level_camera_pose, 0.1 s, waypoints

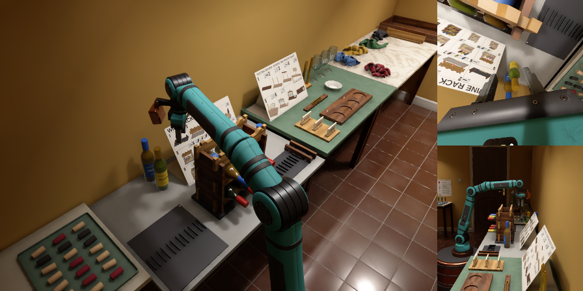R -142 761 984, -4 100 2, -16 1 -99, 56. Base. Camera 1085, 1 64 77, 100 -1 0
R465690496496600502484501401056 B500500500

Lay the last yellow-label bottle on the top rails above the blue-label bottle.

R443702501499600500551500414056
